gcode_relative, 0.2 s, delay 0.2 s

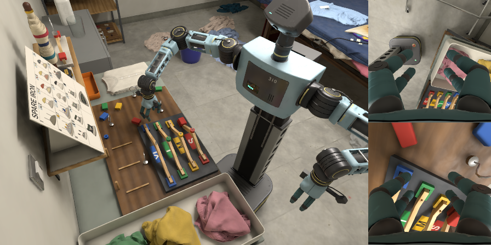R 409 -441 105, -3 0 -100, -98 -20 3, 60, tips 18 -38 131, 19 38 131, -19 38 131, -19 -38 131. L 359 379 292, 0 0 -100, 100 0 0, 54, tips 18 35 131, 19 -35 131, -19 -34 131, -19 35 131. Base. Camera 922 362 1091, -46 -48 -75, -74 68 2

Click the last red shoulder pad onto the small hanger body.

T1 G91 G1 X15.4 Y-18.4 Z-18.6 A0.1 B-0.2 C4.1 S60.1
T2 G91 G1 X0.0 Y0.0 Z0.0 A0.0 B0.0 C0.0 S54.5
